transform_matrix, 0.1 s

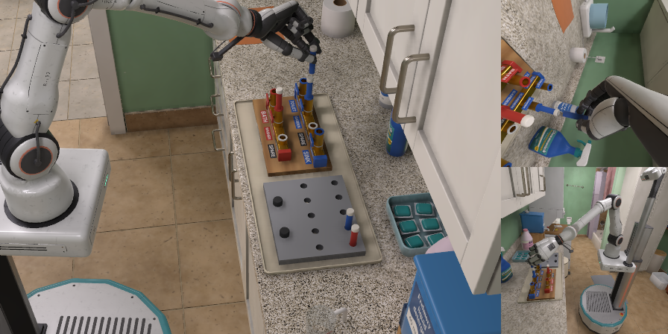R 689 405 244, 80 -15 -58, 18 98 -1, 8, tips 21 52 176, 34 82 178, 9 81 178, -15 61 79, -31 60 72. Camera 586 -1113 1352, -2 71 -71, 100 3 0
matrix: -0.567 0.181 0.804 0.689 0.098 0.983 -0.152 0.405 -0.818 -0.008 -0.575 0.244; gripper: 0.008; thumb: 0.021 0.052 0.176; index: 0.034 0.082 0.178; middle: 0.009 0.081 0.178; ring: -0.015 0.061 0.079; little: -0.031 0.060 0.072

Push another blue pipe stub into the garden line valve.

matrix: -0.565 0.179 0.805 0.683 0.098 0.984 -0.150 0.435 -0.819 -0.006 -0.574 0.243; gripper: 0.000; thumb: 0.024 0.077 0.167; index: 0.031 0.069 0.173; middle: 0.008 0.070 0.172; ring: -0.015 0.062 0.079; little: -0.031 0.059 0.072
